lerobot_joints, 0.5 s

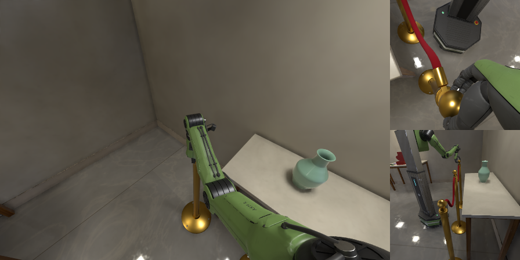R joints 39 -2 73 -113 -153, 604 -175 946, 54 -24 -81, -72 37 -59, 44, tips 13 17 124, 24 76 125, 7 76 125, -10 40 61. Torso joints 785. Base. Camera 130 -24 1547, 71 -21 -67, -28 -96 0
{"j1.pos": 39.3, "j2.pos": -2.1, "j3.pos": 73.4, "j4.pos": -112.7, "j5.pos": -152.6, "grip.pos": 46, "thumb_x.pos": 13.3, "thumb_y.pos": 16.7, "thumb_z.pos": 124.2, "index_x.pos": 23.8, "index_y.pos": 76.0, "index_z.pos": 125.4, "middle_x.pos": 6.5, "middle_y.pos": 75.6, "middle_z.pos": 124.9, "ring_x.pos": -9.8, "ring_y.pos": 40.3, "ring_z.pos": 61.3, "t1.pos": 784.6, "forward.pos": 0.0, "left.pos": 0.0, "turn_left.pos": 0.0}

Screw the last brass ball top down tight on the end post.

{"j1.pos": 48.0, "j2.pos": -2.5, "j3.pos": 56.7, "j4.pos": -104.5, "j5.pos": -85.8, "grip.pos": 30, "thumb_x.pos": 17.2, "thumb_y.pos": 32.1, "thumb_z.pos": 121.9, "index_x.pos": 22.8, "index_y.pos": 66.4, "index_z.pos": 124.5, "middle_x.pos": 6.4, "middle_y.pos": 67.7, "middle_z.pos": 123.1, "ring_x.pos": -9.8, "ring_y.pos": 40.8, "ring_z.pos": 58.1, "t1.pos": 784.5, "forward.pos": -0.1, "left.pos": 0.0, "turn_left.pos": 0.0}
